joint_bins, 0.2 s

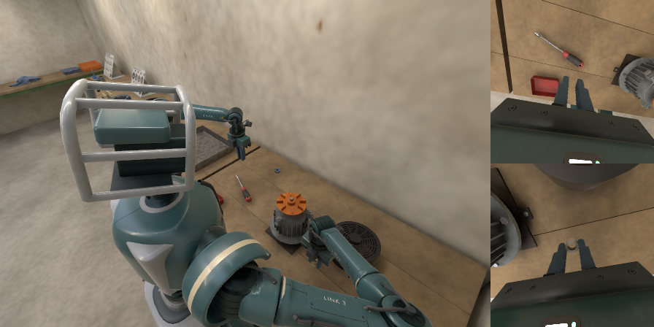R joints 73 55 -97 116 -108 75 -116, 378 -217 68, -1 1 -100, 0 -100 -1, 24. L joints 122 53 -124 103 -73 78 -136, 457 276 255, 1 -1 -100, 1 -100 1, 15. Torso joints 442. Base. Camera -29 -423 869, 46 64 -61, 76 -64 -10

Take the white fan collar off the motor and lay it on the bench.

116 124 123 117 116 115 126 1 128 128 128 128 128 128 128 34 128 128 128 128
